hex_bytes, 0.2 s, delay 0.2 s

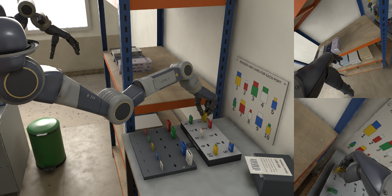R 231 526 920, 3 100 1, 96 -3 28, 6, tips 15 36 124, 23 57 125, 5 57 125, -10 43 56, -22 42 51. L -376 324 1112, 0 100 0, -85 0 -52, 96, tips 15 12 123, 21 -106 124, 4 -106 125, -13 -107 122, -28 -104 102. Base. Camera 583, -1 44 90, 100 2 0

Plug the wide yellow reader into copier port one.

800800800800800800DDA7FF7D68037FE826803801825805800800800800800800800800800800800800000800800800800800800800800800800800800800800800800800800
